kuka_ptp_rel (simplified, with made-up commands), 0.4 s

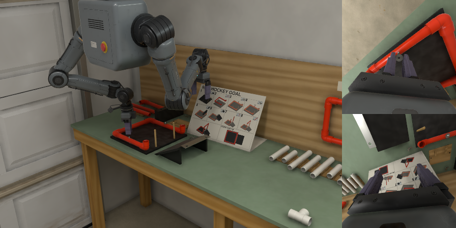R joints 18 -7 -30 96 8 -115 24, 463 -18 280, 0 0 -100, 0 100 0, 94. L joints -41 25 -11 120 -36 -71 17, 149 226 84, 0 0 -100, 68 73 0, 21. Torso joints 714. Base. Camera -768 -1378 873, 56 75 -36, 79 -61 -4

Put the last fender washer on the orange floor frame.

L: PTP_REL {A1 1.88, A2 2.71, A3 -4.02, A4 -3.37, A5 5.06, A6 2.63, A7 -0.89}
L: GRIP(18.8)
